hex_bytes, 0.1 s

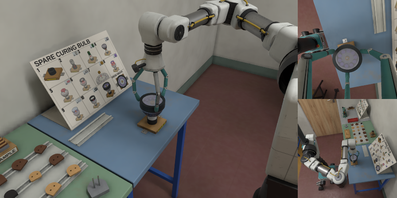R 15 524 740, 0 100 0, -25 0 97, 95, tips 0 -54 199, 46 27 200, -47 27 200. Base. Camera 644, 0 57 82, 100 0 0

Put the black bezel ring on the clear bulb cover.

8008017FC8007FFA4178E8007E680082080D8007E681F800800800800
